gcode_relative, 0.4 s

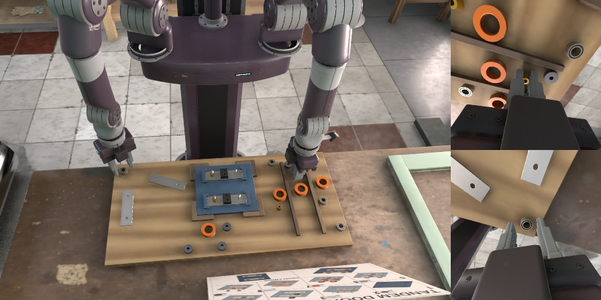R 316 -290 50, 0 0 -100, 51 -86 0, 36. L 368 215 34, 0 0 -100, -99 -13 0, 11. Base. Camera 938 -75 899, -61 8 -79, 10 100 3

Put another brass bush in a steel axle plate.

T2 G91 G1 X-1.0 Y-9.0 Z36.8 A0.0 B0.0 C0.0 S0.0
